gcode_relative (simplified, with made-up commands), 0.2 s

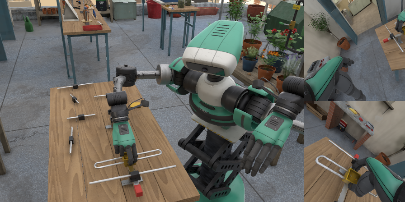R 612 12 90, 0 1 -100, 40 92 1, 33, tips 14 22 124, 27 69 125, 10 70 124, -10 43 56, -22 42 51. L 449 390 263, 0 0 -100, -100 0 0, 96, tips 15 12 123, 21 -106 124, 4 -106 125, -13 -107 122, -28 -104 102. Base. Camera 1040 599 758, -58 -64 -51, -75 66 3

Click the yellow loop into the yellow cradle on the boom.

T1 G91 G1 X0.3 Y-0.4 Z11.2 A0.0 B0.0 C0.0 S17.5
